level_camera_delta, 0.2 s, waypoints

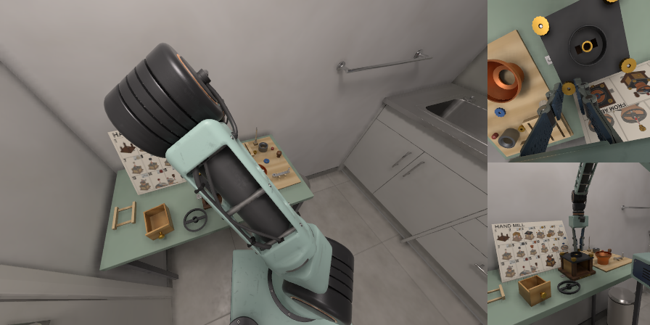R -96 572 463, 0 100 0, -98 0 -21, 24. Base. Camera 690, 0 77 64, 100 0 0

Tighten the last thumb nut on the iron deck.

R500499500500499500512 B500500500
